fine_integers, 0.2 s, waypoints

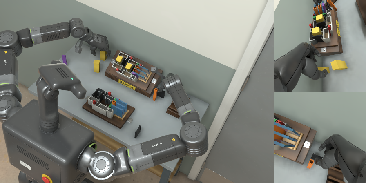R 618 -185 78, 0 34 -94, 100 -2 0, 14, tips 15 26 124, 15 67 125, 7 44 74, -10 40 66, -21 39 60. L 616 173 107, 23 12 -97, -46 89 0, 32, tips 15 -14 124, 15 -79 125, 7 -43 74, -10 -41 66, -21 -39 60. Base. Camera -345 -509 1277, 57 27 -78, 50 -86 7
61813,-18511,7801,-20539,-20074,-3598,1428,1473,2629,12422,1496,6722,12510,661,4391,7404,-978,4040,6627,-2150,3894,5976,61563,17256,10686,-6816,28029,961,3182,1485,-1444,12411,1484,-7937,12521,662,-4315,7374,-978,-4062,6644,-2145,-3892,5965,0,0,0

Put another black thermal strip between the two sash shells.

61812,-18559,7769,-20540,-20075,-3590,1439,1492,2632,12423,1456,6688,12508,655,4391,7395,-980,4045,6631,-2130,3888,5978,64113,18537,10557,-4782,28063,765,3199,1445,-1499,12412,1487,-7905,12523,661,-4394,7328,-982,-4066,6591,-2143,-3891,5951,-3,-1,-1
